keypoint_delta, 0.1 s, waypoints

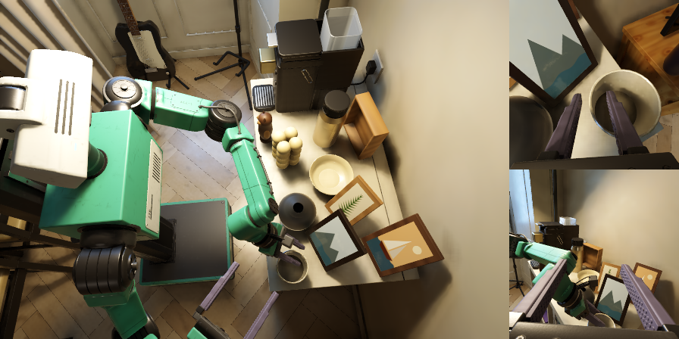R -29 594 14, 58 7 81, 81 -1 -58, 80. L 86 867 95, 61 75 -24, -33 -3 -94, 36. Camera 1697, -4 92 38, 100 4 0

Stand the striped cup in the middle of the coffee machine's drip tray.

R500500500499500500499499500 L502506500501500500500500500
